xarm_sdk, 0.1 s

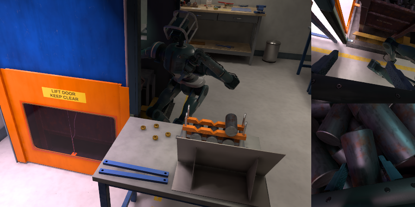R 327 -749 420, 31 -33 -89, -95 -18 -26, 70. L 331 218 905, 23 -47 -85, -90 -44 0, 110. Base. Camera 1721 1124 1621, -68 -55 -49, -64 77 3
right.set_servo_cartesian([327.1, -748.9, 419.6, -163.8, -21.7, -85.2])
right.set_gripper_position(540)
left.set_servo_cartesian([331.1, 218.4, 905.3, -179.8, -31.6, -64.0])
left.set_gripper_position(850)
base.move(0.0, 0.0, 0.0)

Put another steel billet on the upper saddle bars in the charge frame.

right.set_servo_cartesian([327.5, -749.5, 417.2, -163.9, -21.7, -85.2])
base.move(0.1, 0.2, 0.0)
